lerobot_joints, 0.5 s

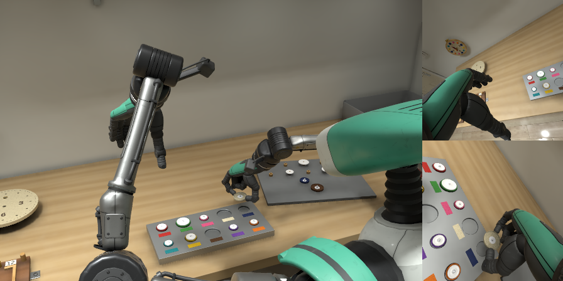R joints 104 36 -84 104 -119 73 -125, 580 -32 889, 0 1 -100, 96 28 0, 19, tips 16 23 106, 17 70 108, 7 44 68, -10 41 60, -22 41 55. L joints 121 59 -49 102 84 -115 38, 467 285 1185, 0 0 -100, -100 0 0, 96, tips 15 12 123, 21 -106 124, 4 -106 125, -13 -107 122, -28 -104 102. Torso joints 147. Base. Camera -242 613 1578, 75 -50 -44, -57 -82 -3
{"right_j1.pos": 103.7, "right_j2.pos": 36.3, "right_j3.pos": -83.8, "right_j4.pos": 104.5, "right_j5.pos": -118.7, "right_j6.pos": 72.6, "right_j7.pos": -125.0, "right_grip.pos": 20, "right_thumb_x.pos": 16.5, "right_thumb_y.pos": 22.8, "right_thumb_z.pos": 106.5, "right_index_x.pos": 16.8, "right_index_y.pos": 70.0, "right_index_z.pos": 107.8, "right_middle_x.pos": 6.6, "right_middle_y.pos": 43.6, "right_middle_z.pos": 67.8, "right_ring_x.pos": -9.7, "right_ring_y.pos": 41.1, "right_ring_z.pos": 60.4, "right_little_x.pos": -21.7, "right_little_y.pos": 40.5, "right_little_z.pos": 55.0, "left_j1.pos": 121.2, "left_j2.pos": 58.9, "left_j3.pos": -48.9, "left_j4.pos": 101.9, "left_j5.pos": 83.8, "left_j6.pos": -114.7, "left_j7.pos": 37.8, "left_grip.pos": 100, "left_thumb_x.pos": 15.0, "left_thumb_y.pos": 12.0, "left_thumb_z.pos": 123.1, "left_index_x.pos": 21.1, "left_index_y.pos": -105.7, "left_index_z.pos": 124.2, "left_middle_x.pos": 4.0, "left_middle_y.pos": -106.2, "left_middle_z.pos": 125.3, "left_ring_x.pos": -12.5, "left_ring_y.pos": -106.9, "left_ring_z.pos": 121.5, "left_little_x.pos": -28.1, "left_little_y.pos": -104.4, "left_little_z.pos": 102.2, "t1.pos": 147.3, "forward.pos": 0.0, "left.pos": 0.0, "turn_left.pos": 0.0}

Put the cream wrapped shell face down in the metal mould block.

{"right_j1.pos": 102.4, "right_j2.pos": 27.7, "right_j3.pos": -85.3, "right_j4.pos": 97.9, "right_j5.pos": -121.2, "right_j6.pos": 70.4, "right_j7.pos": -124.9, "right_grip.pos": 17, "right_thumb_x.pos": 16.5, "right_thumb_y.pos": 23.5, "right_thumb_z.pos": 106.1, "right_index_x.pos": 17.1, "right_index_y.pos": 67.4, "right_index_z.pos": 107.2, "right_middle_x.pos": 6.6, "right_middle_y.pos": 43.6, "right_middle_z.pos": 68.1, "right_ring_x.pos": -9.8, "right_ring_y.pos": 41.2, "right_ring_z.pos": 60.3, "right_little_x.pos": -21.4, "right_little_y.pos": 40.5, "right_little_z.pos": 55.1, "left_j1.pos": 121.2, "left_j2.pos": 58.9, "left_j3.pos": -48.8, "left_j4.pos": 101.9, "left_j5.pos": 83.8, "left_j6.pos": -114.7, "left_j7.pos": 37.8, "left_grip.pos": 100, "left_thumb_x.pos": 15.0, "left_thumb_y.pos": 12.0, "left_thumb_z.pos": 123.1, "left_index_x.pos": 21.1, "left_index_y.pos": -105.7, "left_index_z.pos": 124.2, "left_middle_x.pos": 4.0, "left_middle_y.pos": -106.2, "left_middle_z.pos": 125.3, "left_ring_x.pos": -12.5, "left_ring_y.pos": -106.9, "left_ring_z.pos": 121.5, "left_little_x.pos": -28.1, "left_little_y.pos": -104.4, "left_little_z.pos": 102.2, "t1.pos": 147.3, "forward.pos": 0.0, "left.pos": 0.0, "turn_left.pos": 0.0}
